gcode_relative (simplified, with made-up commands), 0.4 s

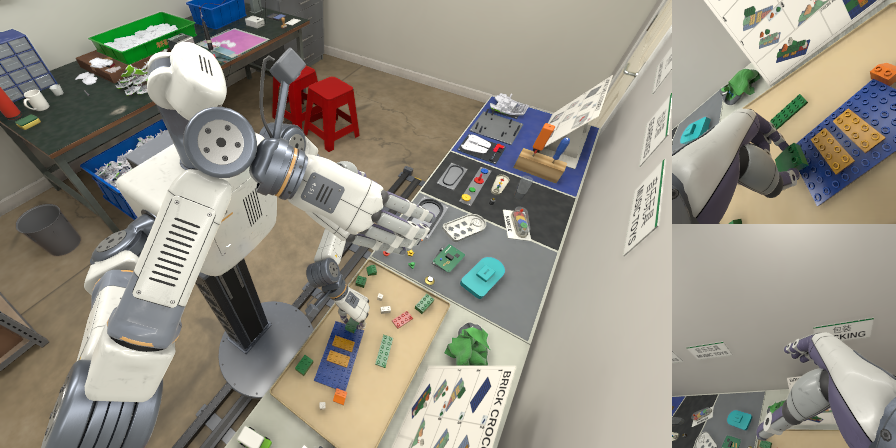R 485 6 725, 21 75 -62, 97 -24 4, 96, tips 15 -12 123, 21 106 124, 4 106 125, -13 107 122, -28 104 102. L 400 87 60, -1 0 -100, -99 -14 1, 15, tips 15 -25 124, 16 -66 125, 6 -45 63, -10 -43 56, -22 -42 51. Base. Camera 610 -297 1052, -37 53 -77, 82 57 0

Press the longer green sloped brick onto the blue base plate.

T2 G91 G1 X-5.0 Y-11.0 Z-14.2 A0.3 B-0.4 C4.6 S0.0
